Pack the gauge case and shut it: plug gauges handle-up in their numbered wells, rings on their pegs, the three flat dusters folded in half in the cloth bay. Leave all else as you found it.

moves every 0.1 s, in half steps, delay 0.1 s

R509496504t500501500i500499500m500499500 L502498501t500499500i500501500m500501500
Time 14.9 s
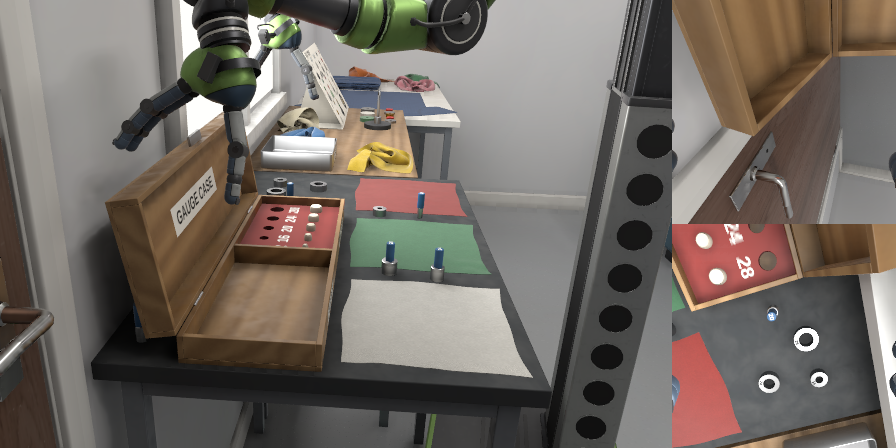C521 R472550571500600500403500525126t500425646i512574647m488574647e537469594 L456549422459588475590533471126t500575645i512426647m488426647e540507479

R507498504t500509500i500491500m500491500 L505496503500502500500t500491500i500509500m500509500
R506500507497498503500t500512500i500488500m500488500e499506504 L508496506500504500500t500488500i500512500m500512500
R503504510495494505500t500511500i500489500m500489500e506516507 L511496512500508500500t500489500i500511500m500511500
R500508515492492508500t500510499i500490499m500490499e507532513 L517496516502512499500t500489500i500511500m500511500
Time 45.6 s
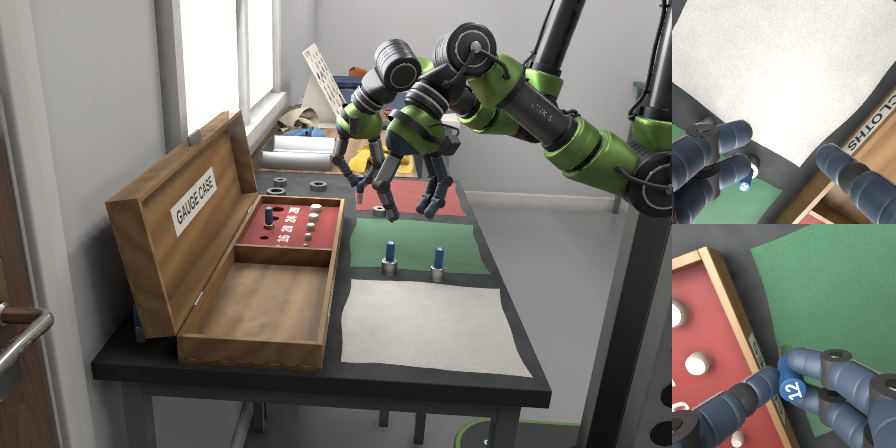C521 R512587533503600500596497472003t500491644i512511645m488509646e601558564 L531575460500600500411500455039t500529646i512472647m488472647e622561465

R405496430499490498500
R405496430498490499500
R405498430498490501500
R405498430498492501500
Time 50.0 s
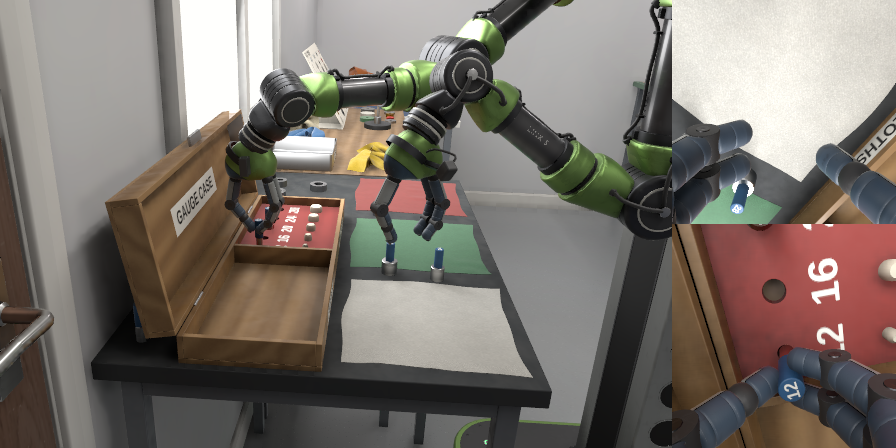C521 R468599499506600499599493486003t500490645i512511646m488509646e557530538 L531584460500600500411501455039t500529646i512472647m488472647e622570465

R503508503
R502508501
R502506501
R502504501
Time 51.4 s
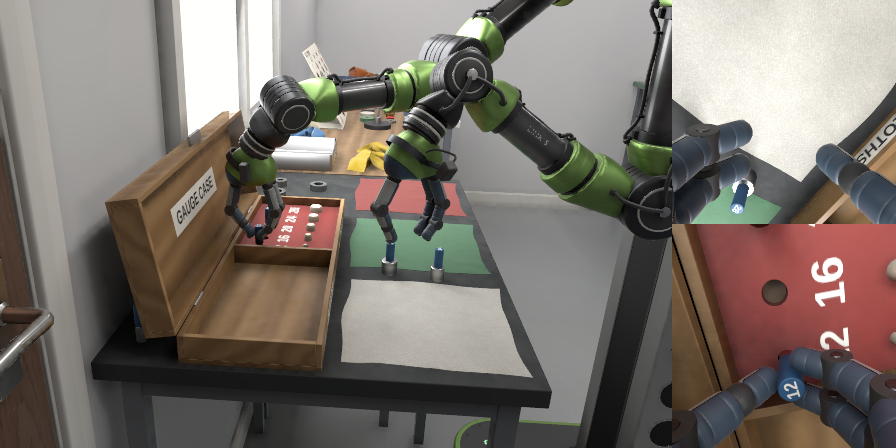C521 R468601499506600499599494486006t500488645i512512646m488510646e557530538 L531584460500600500411501455039t500529646i512472647m488472647e622570465

Rt500488500i500511500m500512500
Rt500490500i500509500
Rm500508501
hold
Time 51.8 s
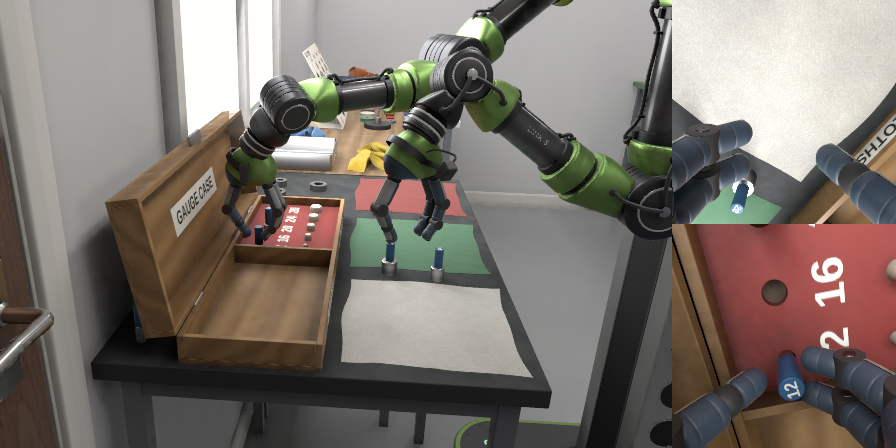C521 R468601499506600499599494486024t500479645i512521646m488519646e557530538 L531584460500600500411501455039t500529646i512472647m488472647e622570465

Rt500499501i500501501
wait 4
R503490503 L503498505t500497499i500502499m500502499
R503478503 L502498508t500489497i500509498m500509498
R503464503 L503500510500502500500t500497499i500503499m500503499
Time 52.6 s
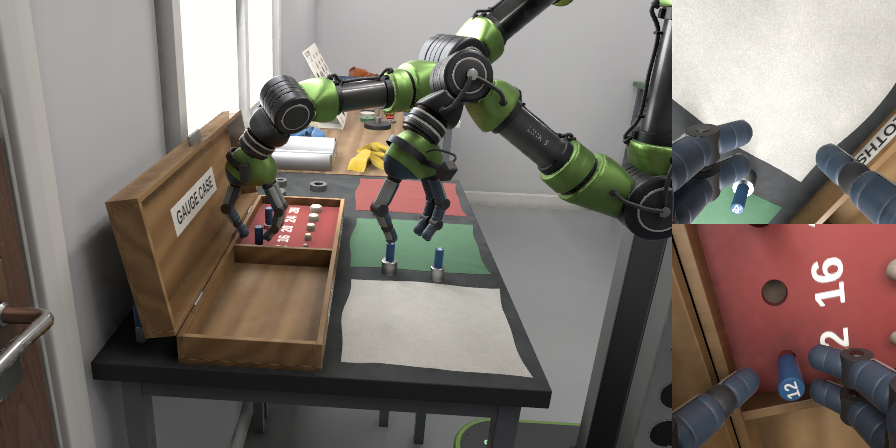C521 R468601499506600499599494486030t500476646i512523647m488523647e557530538 L531584460500600500411501455039t500528646i512473647m488473647e622570465

R503452503 L501500512t500489497i500509498m500509498
R506444507 L500500516t500502501i500500501m500500501
R508442514 L501500518500502500500t500496500i500503500m500503500
R512448530500504500500 L499502521500504500500t500505502i500497501m500497501
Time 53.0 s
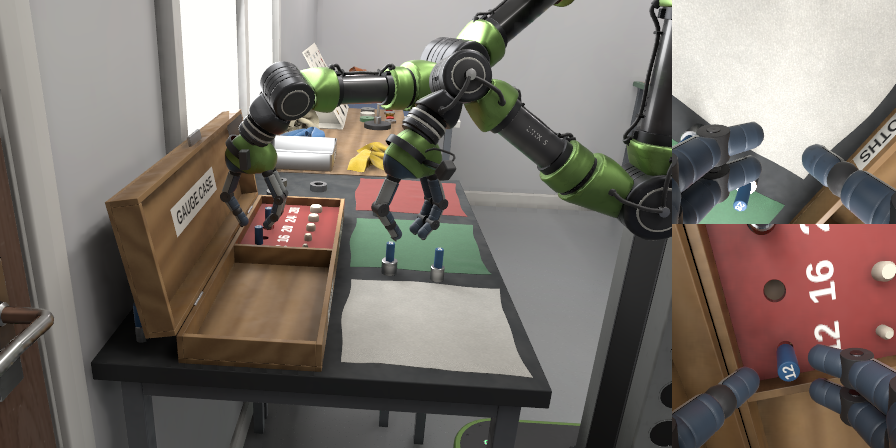C521 R468594499506600499599494486030t500476646i512523647m488523647e558531539 L530584462501600500410501456022t500519643i512480645m488480645e622570465

R516458545501508502500 L500502525i500498501m500498501
R523474564501512502500 L499502529500504500500
R529482579501514502500 L498502532500504500500
R536490596501516502500 L497502534500506500500
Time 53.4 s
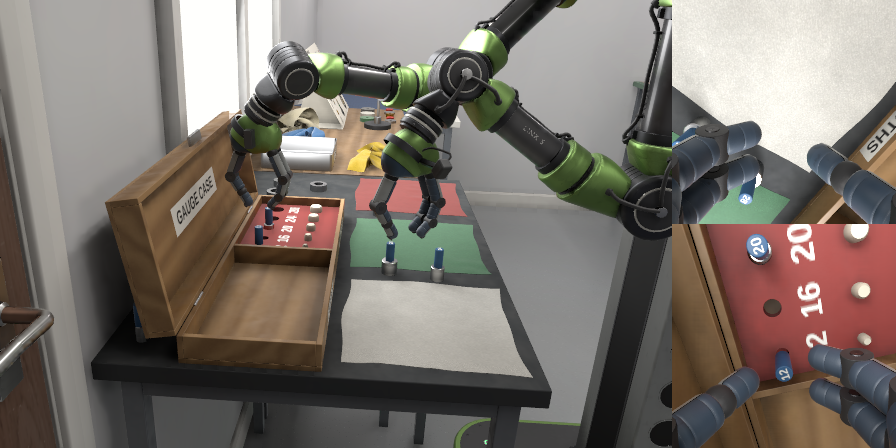C521 R470587505505600499598495483030t500476646i512523647m488523647e561537542 L530584465501600500410501457029t500523645i512477646m488477646e621570465

R539490608503516503500 L497504536501506502500
R541492615503518503500 L498504538501506502500
R543492617503518503500 L498504538501506502500
R543492617501518504500 L498502538500506500500
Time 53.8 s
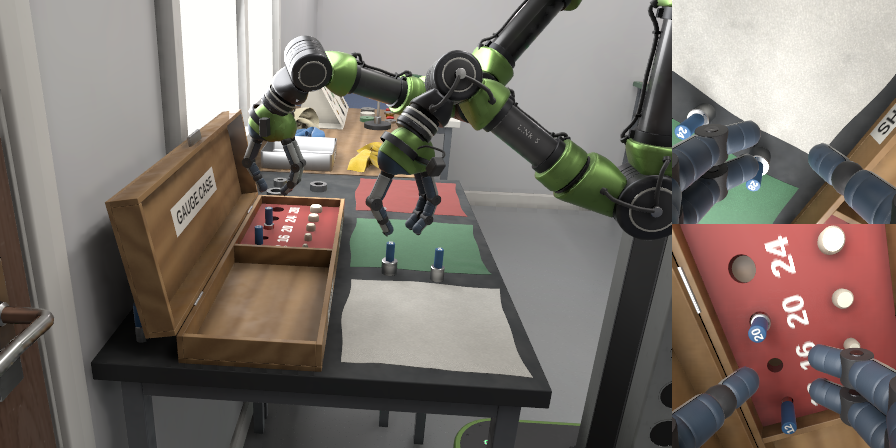C521 R475586521503600499596497474030t500476646i512523647m488523647e568547551 L529585471500600500408500460030t500524645i512477647m488477647e620570465

R541492617501518504500 L498504538500508500500
R533494619501518504500 L498504538
R523496620502516501500 L498504538500506500500
R509500622502516501500 L496502538500506500500
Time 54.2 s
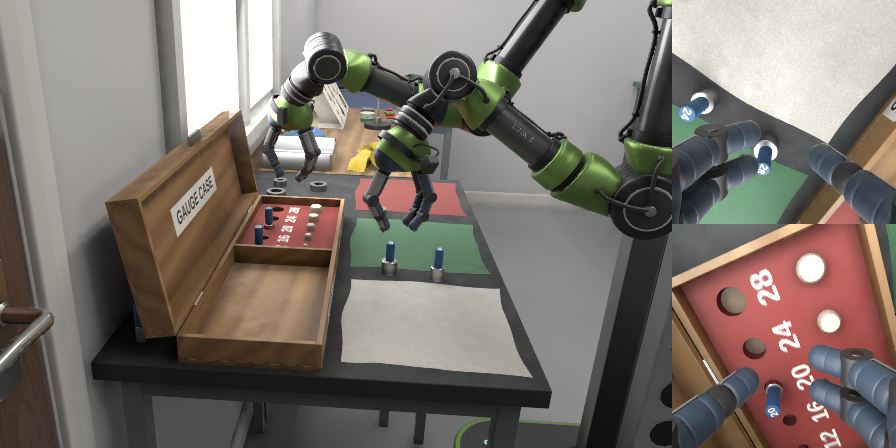C521 R481585540501600499593499464030t500476646i512523647m488523647e575555560 L528586477500600500407500464030t500524645i512477647m488477647e619570465

R495504621502516499500 L496502538500506500500
R482506622500516500500 L497504536500506500500
R478508622500514500500 L498504533500506500500
R476508622500514500500 L499504529500506500500
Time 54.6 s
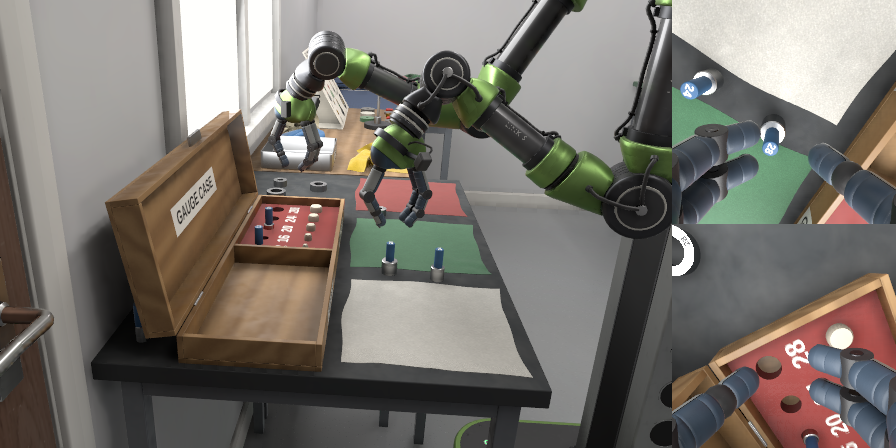C521 R480585560500600500590500456030t500476646i512523647m488523647e577557567 L527587483500600500406500467030t500524645i512477647m488477647e617570465

R476508620501514502500 L499502527501506502500
R474506621501514502500 L500504523501506502500
R474506621502514501500 L499508519
R475508618502514499500 L500512515
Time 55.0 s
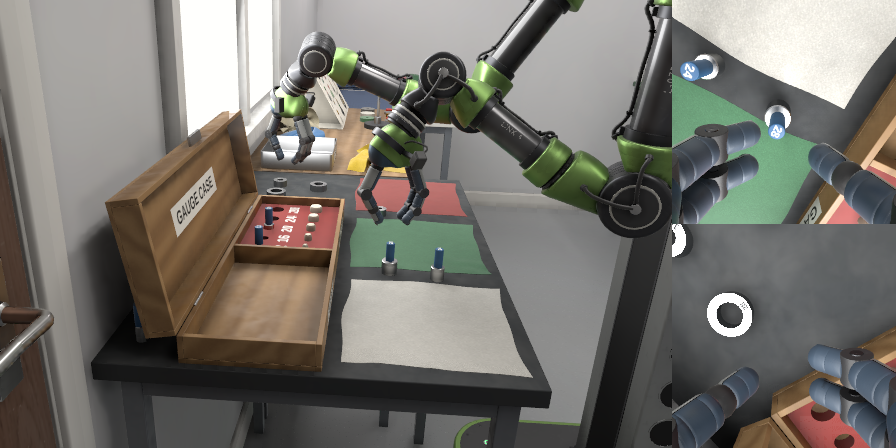C521 R476587579500600499586500449030t500476646i512523647m488523647e574555574 L527587487500600500405500470030t500524645i512477647m488477647e616570466

R476508614502514499500 L501516512
R480506605500512500500 L502518506
R483504593501512502500 L501518504
R487502576501510502500 L502516499
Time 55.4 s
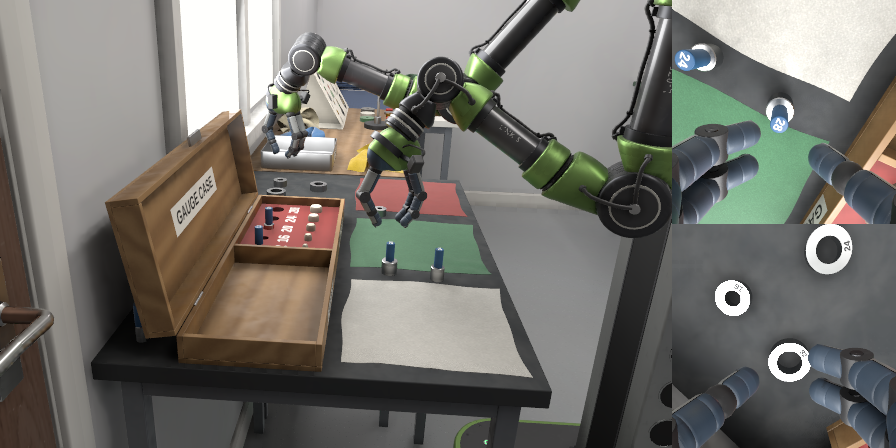C521 R471588598501600500582499443030t500476646i512523647m488523647e569552580 L526590490500600500404500471030t500524645i512477647m488477647e617570466

R489502561 L502514499
R492502541 L501510498
R495500528500504500500 L501508498
R498500515
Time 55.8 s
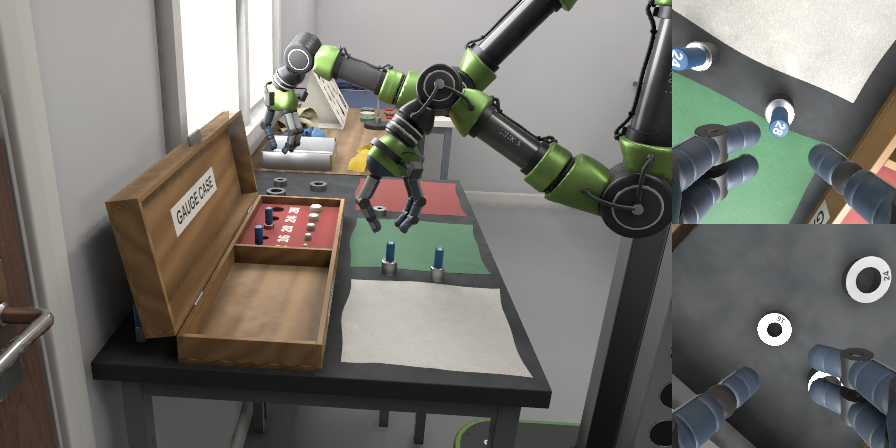C521 R468589609500600500579500439030t500476646i512523647m488523647e566549585 L526592490500600500404500471030t500524645i512477647m488477647e618570465

hold
R502498501
hold
hold
hold
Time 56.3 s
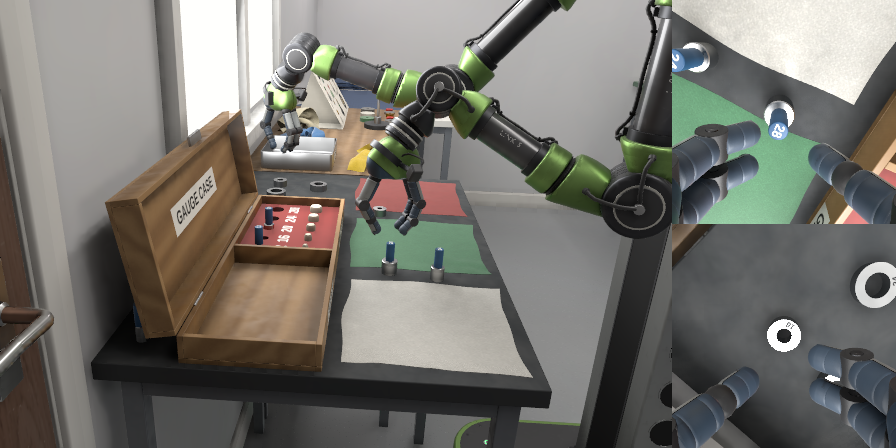C521 R468589611500600499578499438030t500476646i512523647m488523647e566549586 L526593490500600500404500471030t500524645i512477647m488477647e618570465

hold
R501498496
hold
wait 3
L502508499
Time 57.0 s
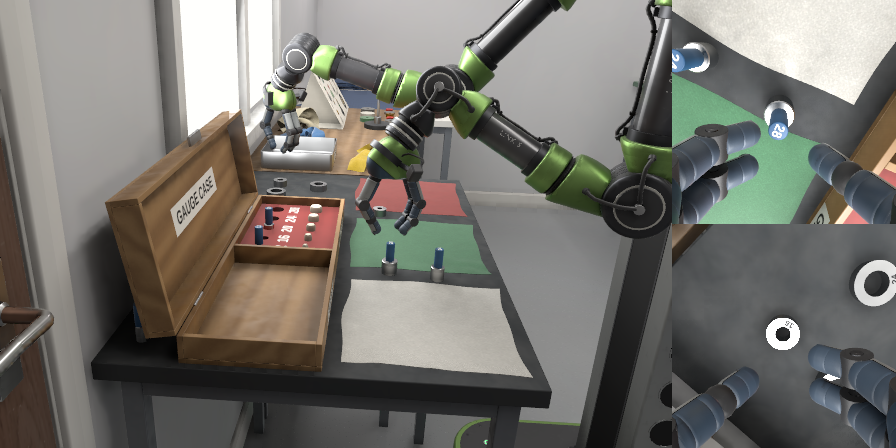C521 R468589611500600499578499438030t500476646i512523647m488523647e566549585 L526593490500600500404500471030t500524645i512477647m488477647e618570465

L501516498
L503528497
L503534495
L503536497500500500500
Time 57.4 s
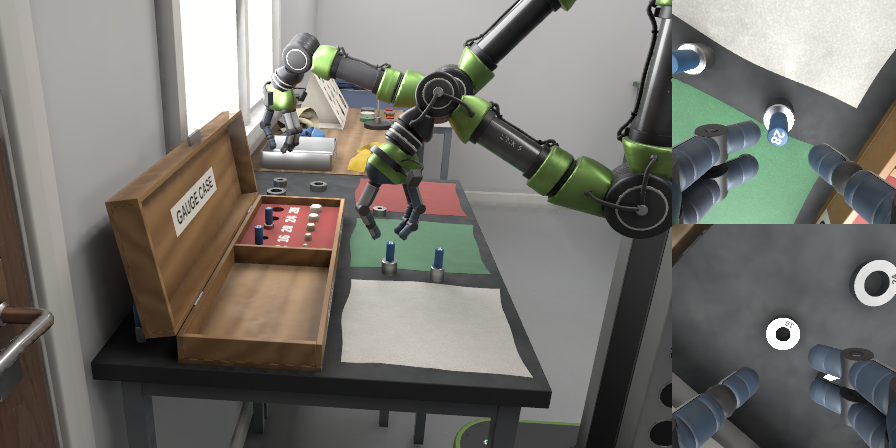C521 R468589611500600499578499438030t500476646i512523647m488523647e566549585 L526596489500600500404500471030t500524645i512477647m488477647e619570465

L501534498
L502530499
L502526499
hold
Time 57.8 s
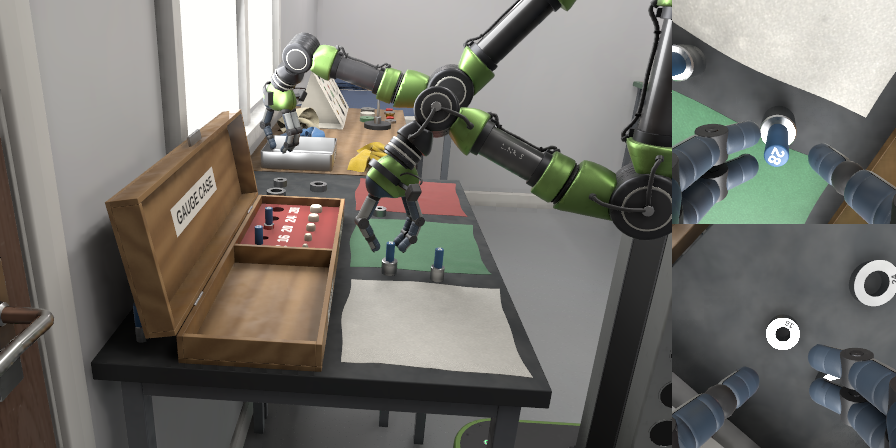C521 R468589611500600499578499438030t500476646i512523647m488523647e566549585 L526601489500600500404500471030t500524645i512477647m488477647e621570464

hold
L502502499
hold
hold
hold
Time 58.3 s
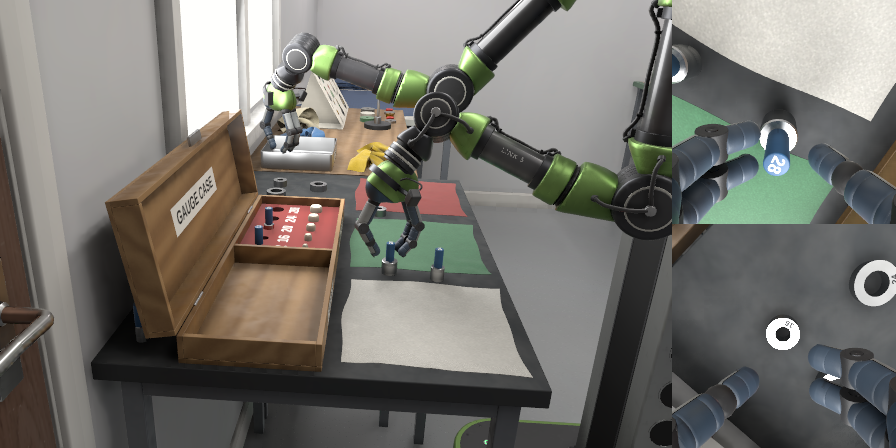C521 R468589611500600499578499438030t500476646i512523647m488523647e566549585 L526603489500600500404500471030t500524645i512477647m488477647e621570464

Lt500495500i500505500m500505500
hold
Li500505500m500505500
Lt500495500i500505500m500505500
Lt500496500i500505500m500505500
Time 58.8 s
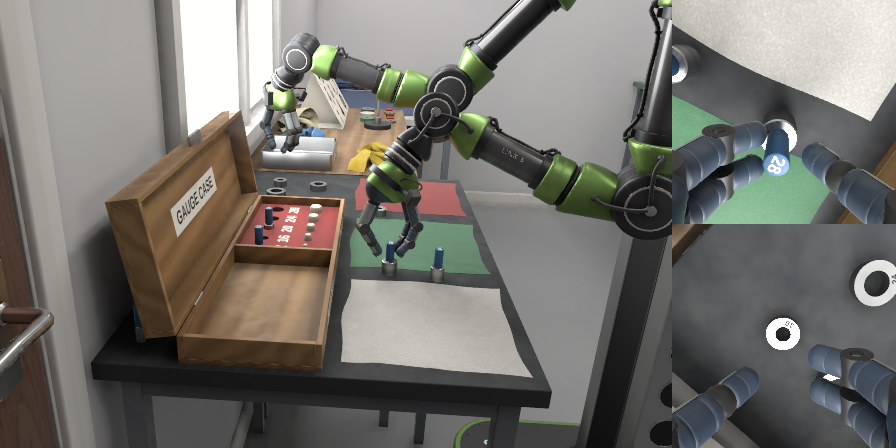C521 R468589611500600499578499438030t500476646i512523647m488523647e566549585 L526603489500600500404500471021t500519645i512481647m488481647e621570464

Lt500495500i500505500m500505500
Lt500495500i500505500m500505500
Lt500495500i500506500m500505500
Lt500495500i500506500m500505500
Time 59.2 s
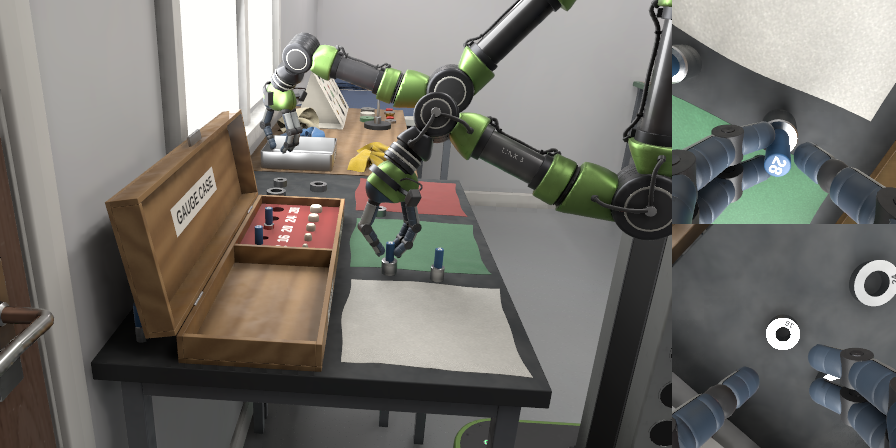C521 R468589611500600499578499438030t500476646i512523647m488523647e566549585 L526603489500600500404500471010t500514645i512486647m488487647e621570464

Lt500501500i500501500m500506500
Lt500497499i500504498m500503499
Lt500491496i500508496m500506497
Lt500488495i500509496m500506496
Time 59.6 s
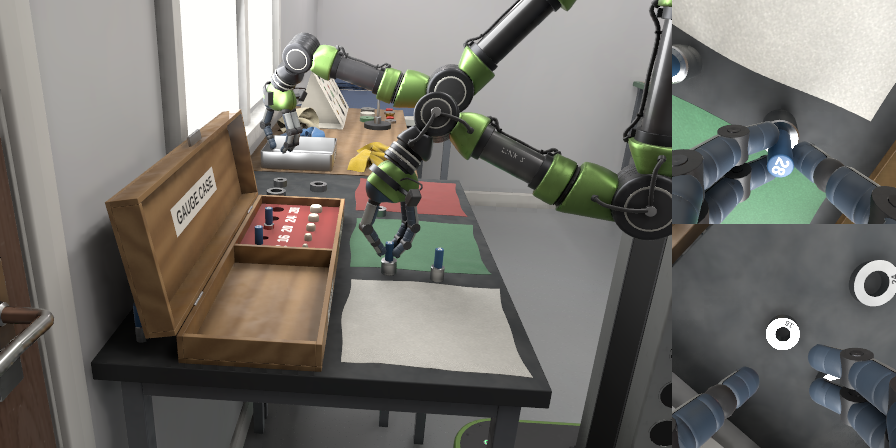C521 R468589611500600499578499438030t500476646i512523647m488523647e566549585 L526603489500600500404500471006t500513646i512489647m488491647e621570464

hold
Li500510496m500506497
hold
hold
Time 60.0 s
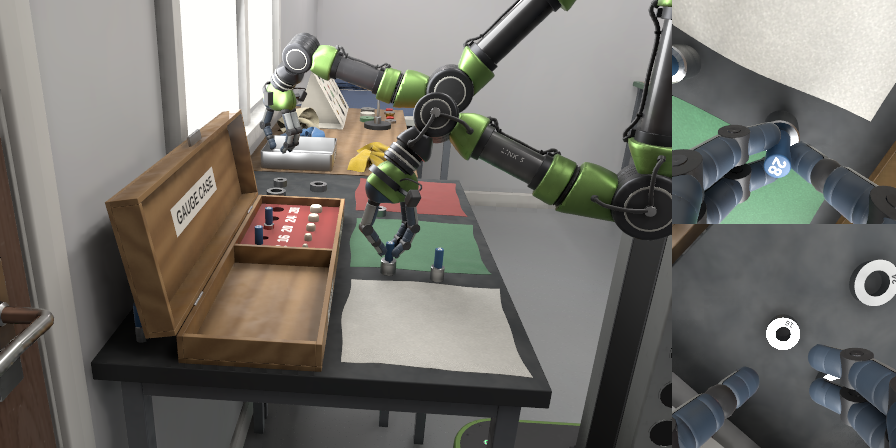C521 R468589611500600499578499438030t500476646i512523647m488523647e566549585 L526603489500600500404500471003t500511645i512489647m488491646e621570464

L502490499
L502478499
L502462499
L502450499
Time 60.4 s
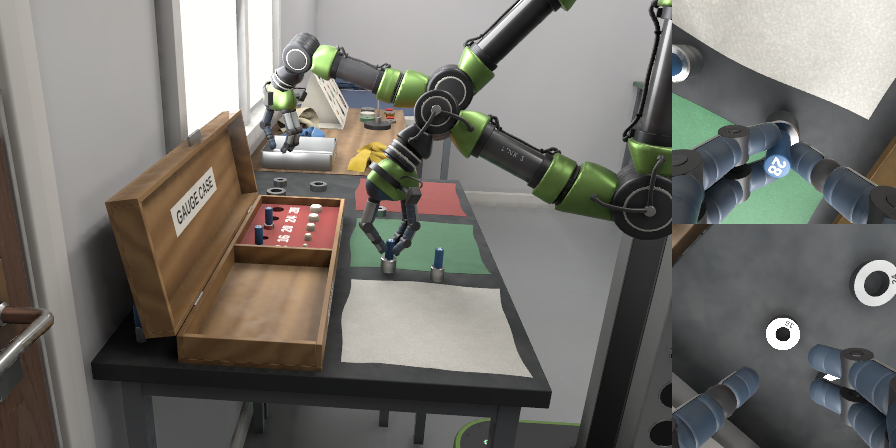C521 R468589611500600499578499438030t500476646i512523647m488523647e566549585 L526602489500600500404500471003t500511645i512489647m488491646e621570464

L502438499t500490496m500507498
L499432502t500488495i500512495m500508497
L491436513t500487494i500513495m500509497
L479444524t500486494i500514494m500509496
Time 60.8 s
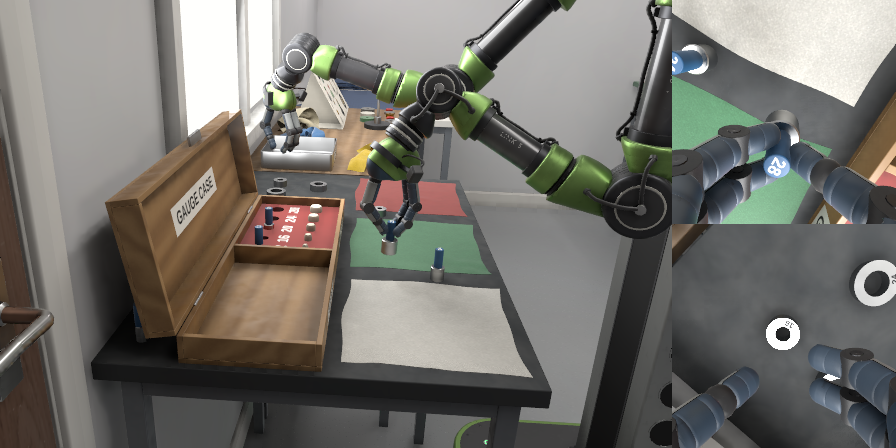C521 R468589611500600499578499438030t500476646i512523647m488523647e566549585 L526592489500600500404500471003t500510645i512489647m488492646e618570465

L465462540t500487494
L452478554
L442490569499500498500
L432496580
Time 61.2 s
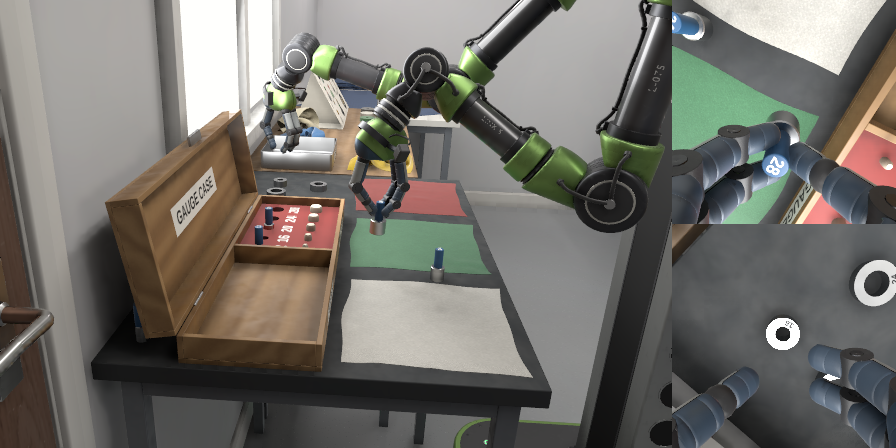C521 R468589611500600499578499438030t500476646i512523647m488523647e566549585 L520586496500600500404500471002t500510644i512489647m488493646e609569469

L427498585502500499500
L424498588502500499500
L424498588
L424498588
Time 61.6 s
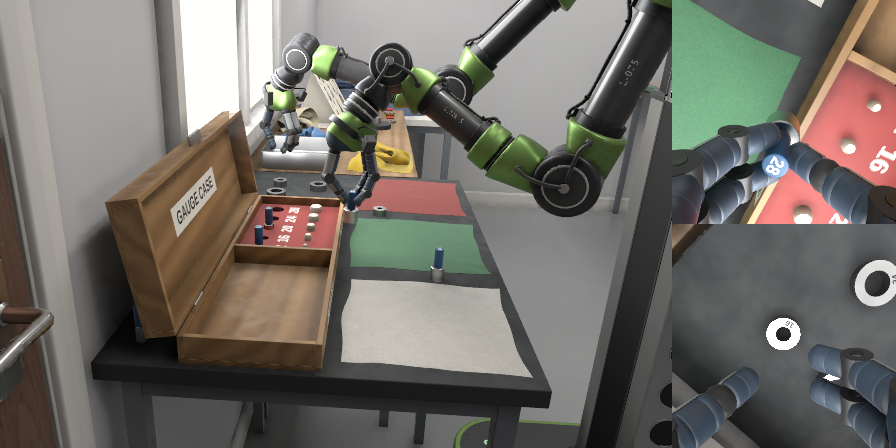C521 R468589611500600499578499438030t500476646i512523647m488523647e566549585 L508587509501600500404501471002t500510644i512489647m488493646e596567477

L424498590
L424498588
L424496588
L424496588502500501500
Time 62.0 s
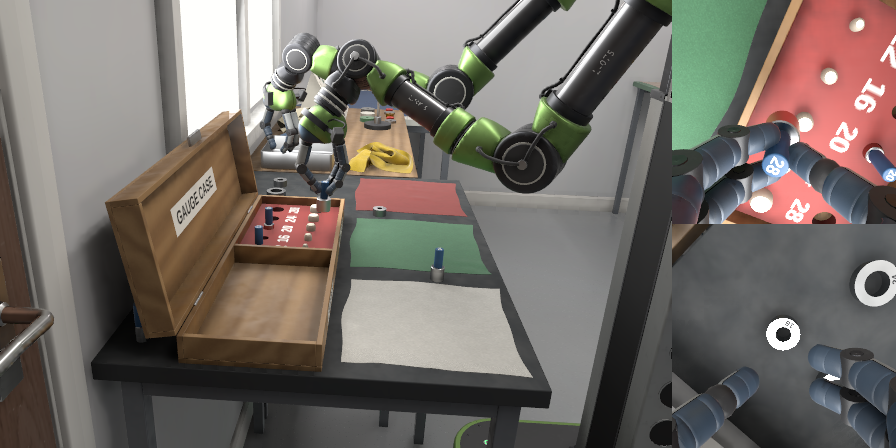C521 R468589611500600499578499438030t500476646i512523647m488523647e566549585 L495587524502600500404502471002t500510644i512489647m488493646e583560486

L426496588
L429498585
L435498575502500499500
L443498567
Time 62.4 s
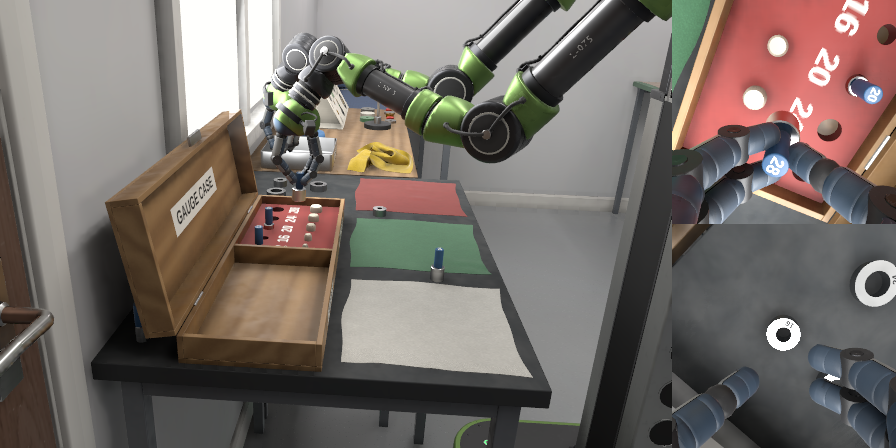C521 R468589611500600499578499438030t500476646i512523647m488523647e566549585 L482587538502600500404502471002t500510644i512489647m488493646e571551496

L452496554
L462498543
L471504532
L479510524
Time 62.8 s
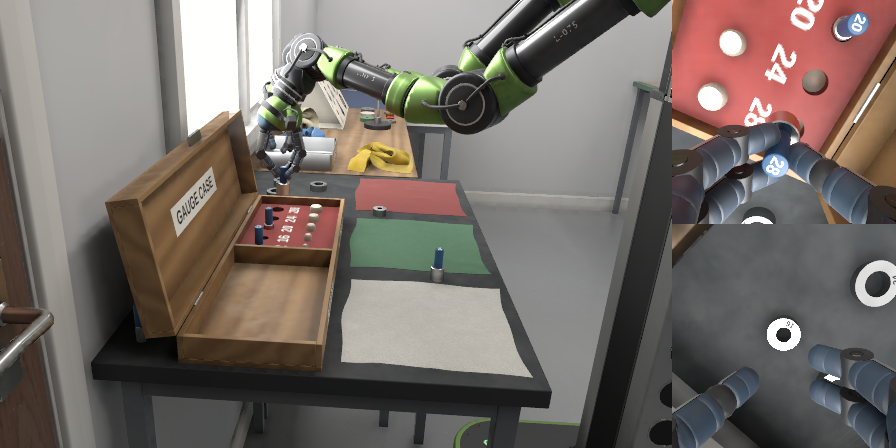C521 R468589611500600499578499438030t500476646i512523647m488523647e566549585 L474587547503600501404503471002t500510644i512489647m488493646e562541503

L486518516
L492524510
L497530503
L500530500i500515493m500507497
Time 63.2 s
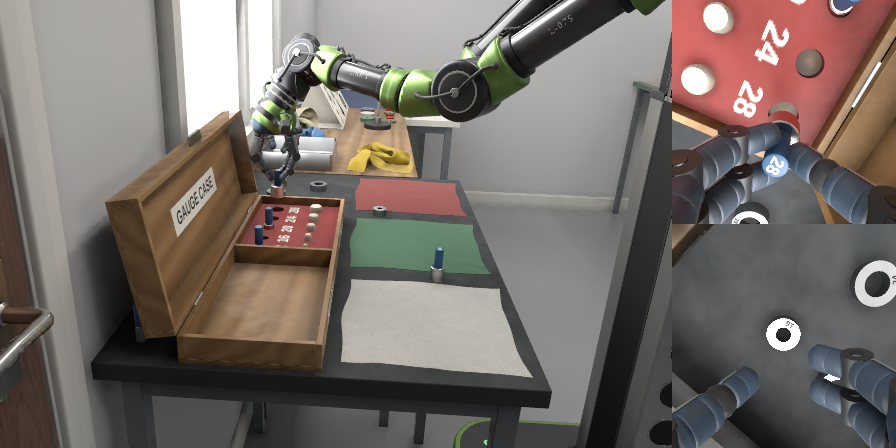C521 R468589611500600499578499438030t500476646i512523647m488523647e566549585 L471591550502600501404502471002t500510644i512489647m488493646e559537506

L501528498
L503524497
L503516497
hold
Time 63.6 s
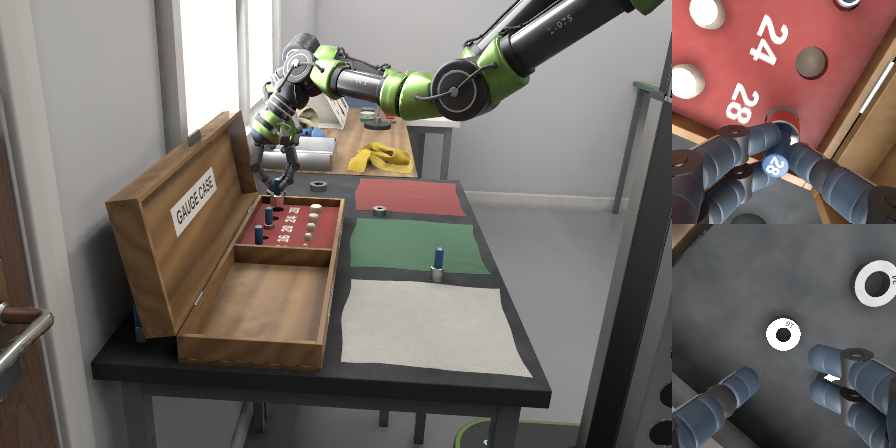C521 R468589611500600499578499438030t500476646i512523647m488523647e566549585 L471595550502600501404502471002t500510644i512489647m488493646e559536506

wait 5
L503496495
hold
hold
hold
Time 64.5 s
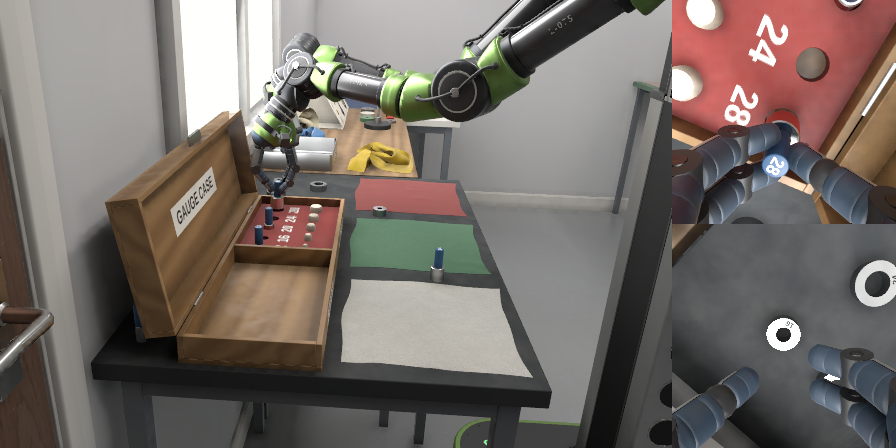C521 R468589611500600499578499438030t500476646i512523647m488523647e566549585 L471596550502600501404502471002t500510644i512489647m488493646e559537506

L501496498501500498500
L499498498503500495500
L499498498502500493500
L499500498502500493500
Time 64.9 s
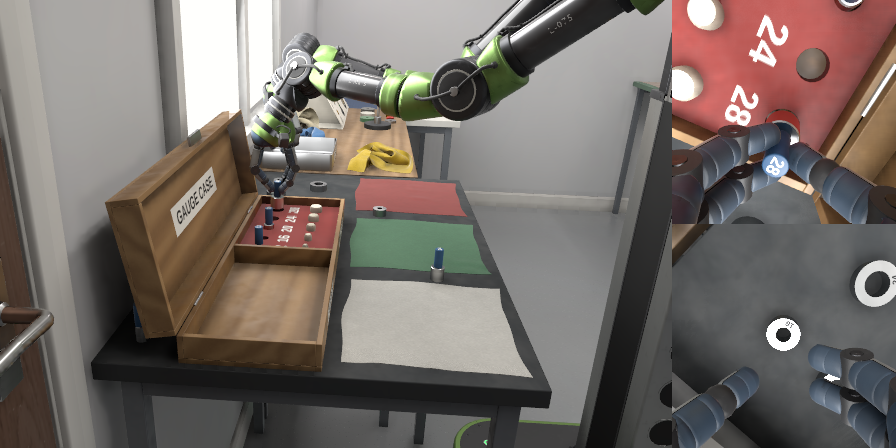C521 R468589611500600499578499438030t500476646i512523647m488523647e566549585 L471596550504600502404504471002t500510644i512489647m488493646e558536506

L501502498
L501504498
L501506498
L501508498
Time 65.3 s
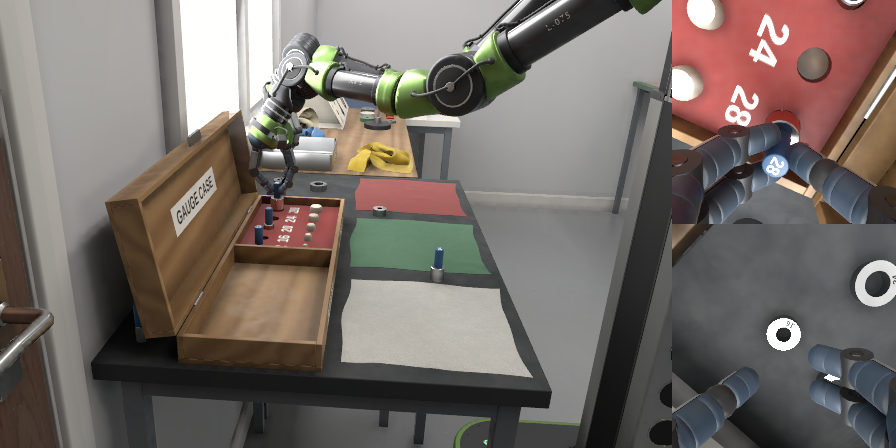C521 R468589611500600499578499438030t500476646i512523647m488523647e566549585 L471597550506600502405507471002t500510644i512489647m488493646e557534506

L503510497
L503510497
L503510497
L503508497
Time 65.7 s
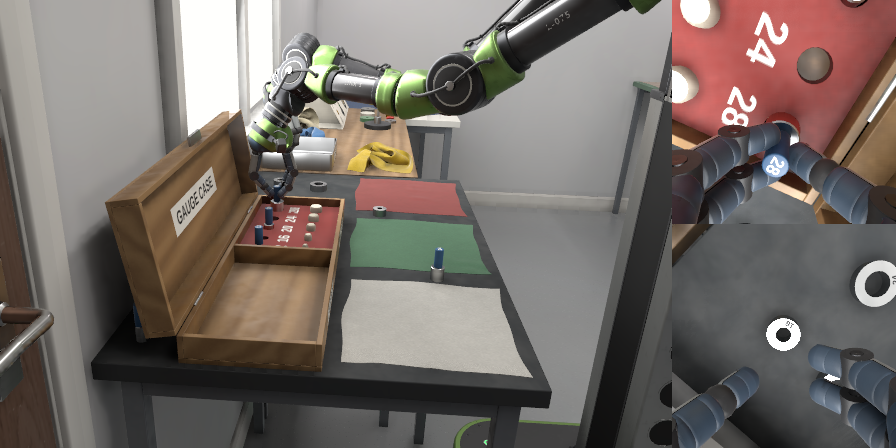C521 R468589611500600499578499438030t500476646i512523647m488523647e566549585 L471599550506600502405507471002t500510644i512489647m488493646e557534506

L503508497
L503506497
hold
hold
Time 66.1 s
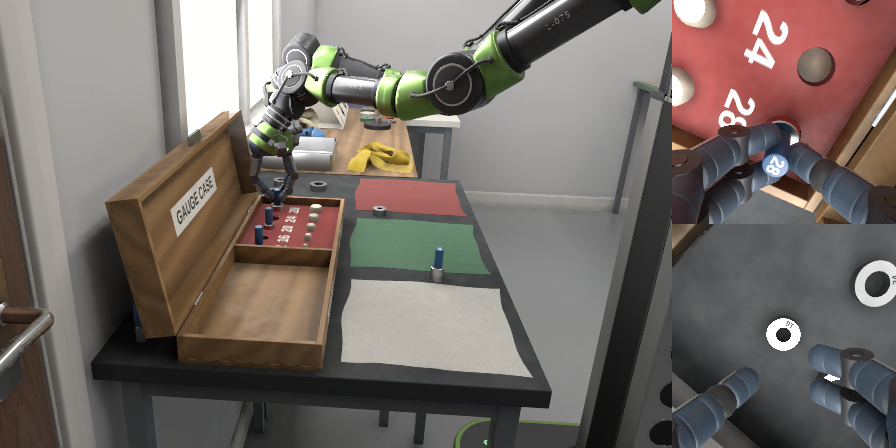C521 R468589611500600499578499438030t500476646i512523647m488523647e566549585 L471601550506600502405507471002t500510644i512489647m488493646e556534506

hold
Lt500491496i500512495m500505498
Lt500497499i500504499m500502500
Lt500501500i500499500m500499500
Lt500502500i500498500m500498500
Lt500503500i500497500m500497500
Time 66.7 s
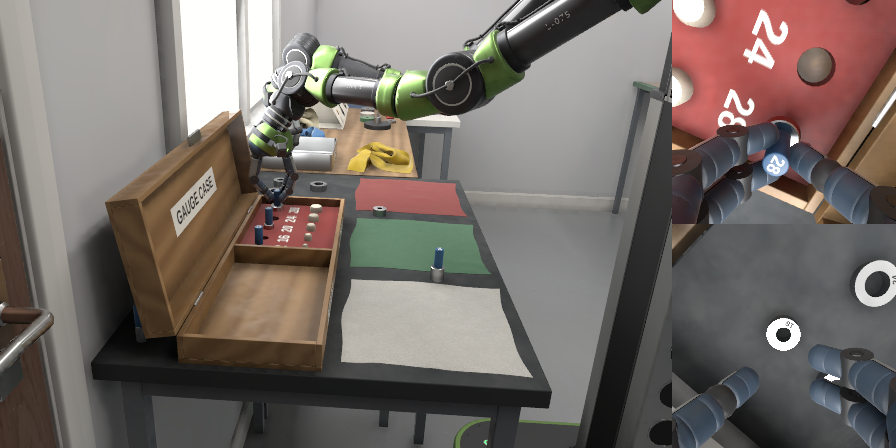C521 R468589611500600499578499438030t500476646i512523647m488523647e566549585 L471601550506600502405507471005t500511645i512487647m488492646e556534506

Lt500504500i500496500m500495500
Lt500512500i500489499m500485500
L501498498t500510500i500491499m500484500
Li500494499m500489500
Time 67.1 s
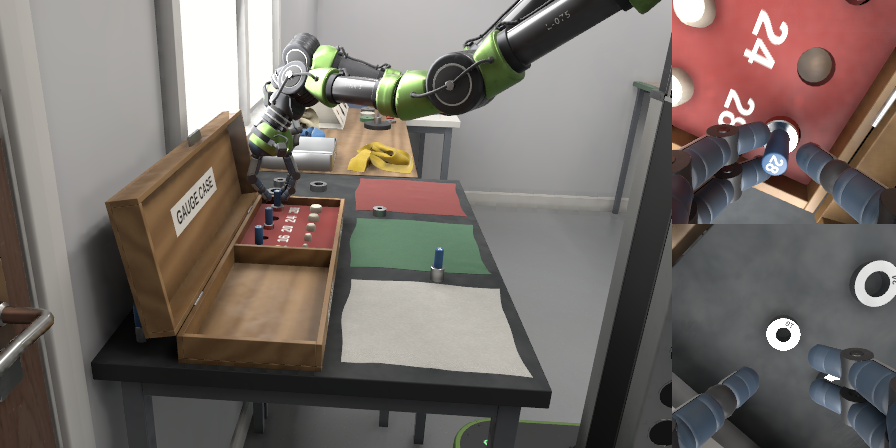C521 R468589611500600499578499438030t500476646i512523647m488523647e566549585 L471601550506600502405506471020t500519645i512481647m488483646e556534506

Lm500496500
Lm500501500
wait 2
L503490497
L503478497
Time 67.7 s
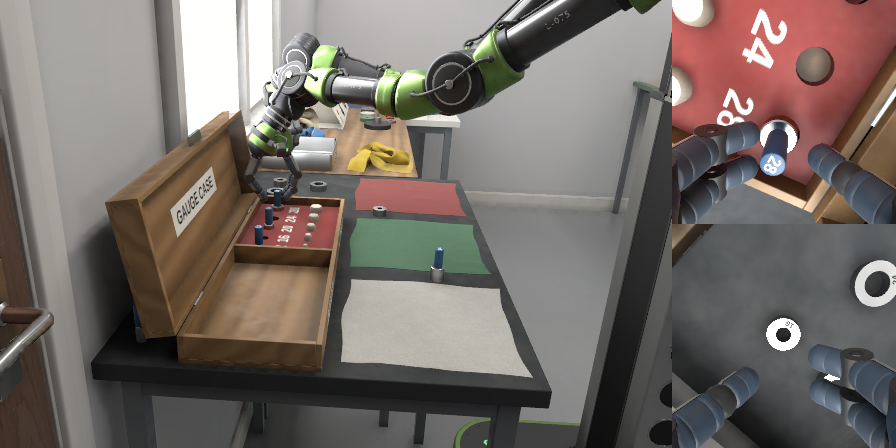C521 R468589611500600499578499438030t500476646i512523647m488523647e566549585 L471601550506600502405507471029t500524645i512477646m488477646e556533506

L503462497
L503450497
L507442494
L513440488
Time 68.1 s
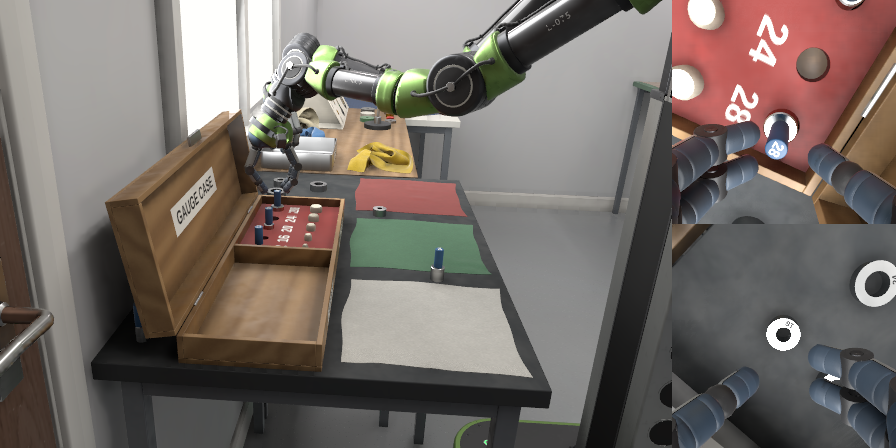C521 R468589611500600499578499438030t500476646i512523647m488523647e566549585 L471595550506600502405506471029t500524645i512477646m488477646e557534506

L525450477
L538464465500500500500
L552480453
L565492442501500502500
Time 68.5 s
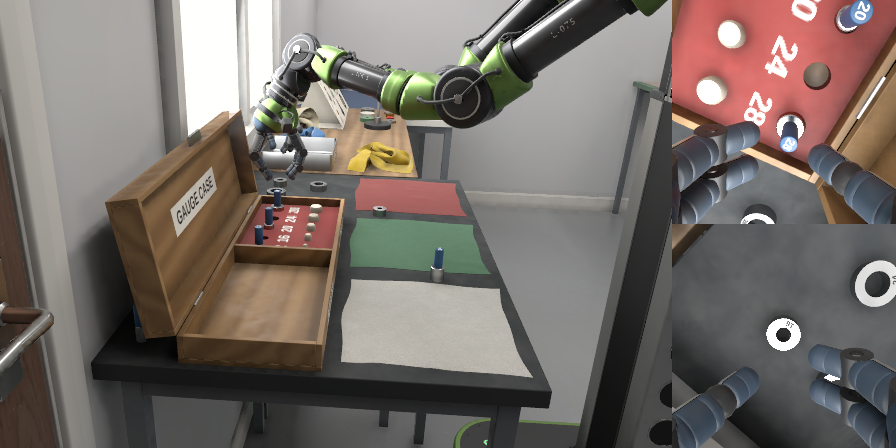C521 R468589611500600499578499438030t500476646i512523647m488523647e566549585 L475588547506600503405506471029t500524645i512477646m488477646e560539504

L577498432
L587500423499500502500
L592500418
L596500415
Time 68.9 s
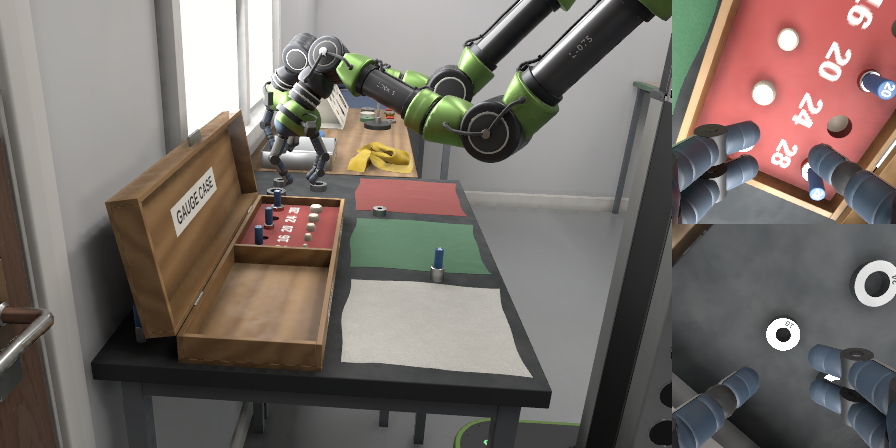C521 R468589611500600499578499438030t500476646i512523647m488523647e566549585 L489587535504600503404504471029t500524645i512477646m488477646e574554493

L595500413498500501500
L595500413
L595500413498500501500
L596500415498500501500
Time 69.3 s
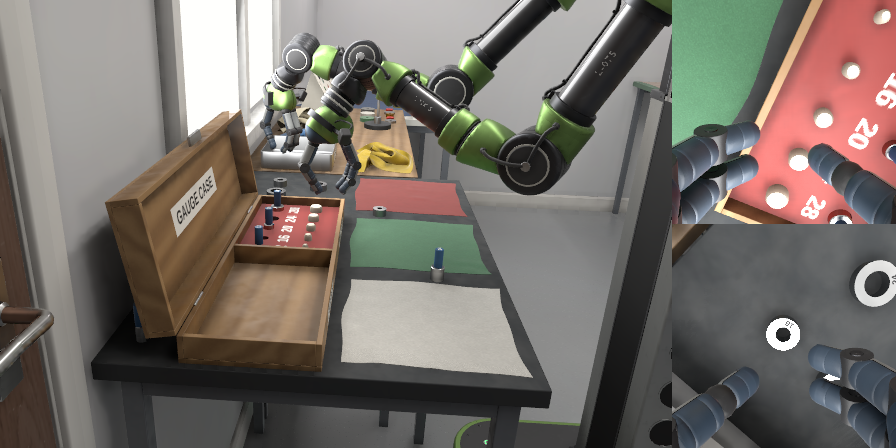C521 R468589611500600499578499438030t500476646i512523647m488523647e566549585 L502587523503600502404503471029t500524645i512477646m488477646e584561486

L596500415
L596502415498500501500
L596502415
L596502415499500502500
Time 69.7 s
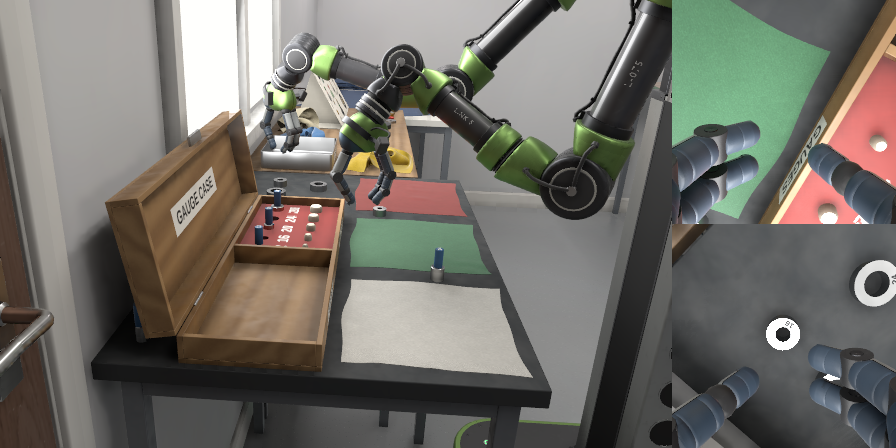C521 R468589611500600499578499438030t500476646i512523647m488523647e566549585 L517588510502600502404502471029t500524645i512477646m488477646e599567476

L596500415
L596500415
L591500420498500501500
L584500426498500501500
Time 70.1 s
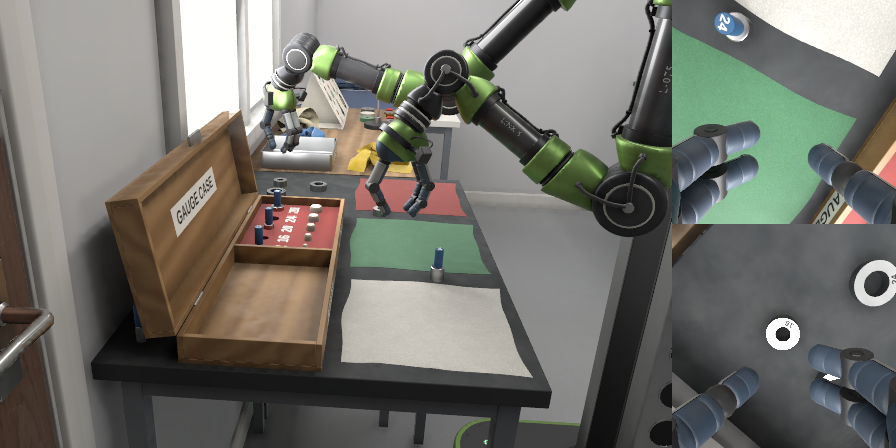C521 R468589611500600499578499438030t500476646i512523647m488523647e566549585 L533588496501600501404501471029t500524645i512477646m488477646e616570466

L572500436
L561502447498500501500
L546514461
L532526473
